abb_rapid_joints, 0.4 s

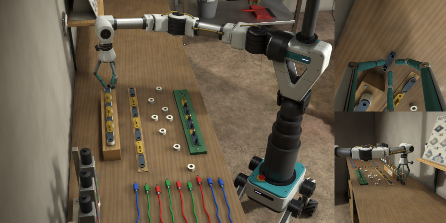R joints 93 81 -77 46 -97 96 6, 446 -767 42, 0 0 -100, -74 67 0, 32, tips 0 -23 199, 20 11 199, -19 11 199. Torso joints 274. Base. Camera 1627 476 1185, -63 -48 -61, -60 80 0
MoveAbsJ [92.7,81.5,-77.4,45.6,-97.3,96.2,5.9], vmax, fine, tool0;
g_MoveTo 32.3;
Set_thumb [0.0,-23.2,199.1];
Set_index [19.5,11.0,198.7];
Set_middle [-19.1,11.0,198.6];
Set_torso [274.5];
Set_base [0.0,0.0,0.0];

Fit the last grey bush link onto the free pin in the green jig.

MoveAbsJ [88.6,81.9,-78.3,46.2,-94.1,92.4,6.2], vmax, fine, tool0;
g_MoveTo 37.9;
Set_thumb [0.0,-25.9,199.7];
Set_index [21.5,13.0,199.8];
Set_middle [-22.2,13.2,199.7];
Set_base [0.1,0.0,0.0];
